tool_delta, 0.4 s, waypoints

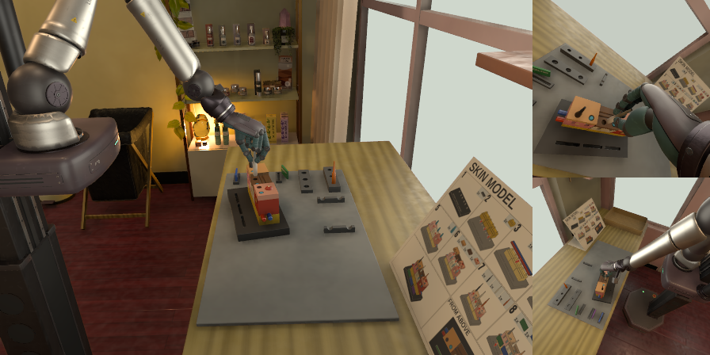R -49 437 1036, 6 100 0, 100 -6 -7, 2, tips 15 37 124, 24 54 125, 6 55 125, -10 43 56, -22 42 51. Base. Camera 615, -2 43 90, 100 4 0

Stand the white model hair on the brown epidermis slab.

R503498505498500500498t501512496i498494498m500494498r500499500l500500500 B500500500
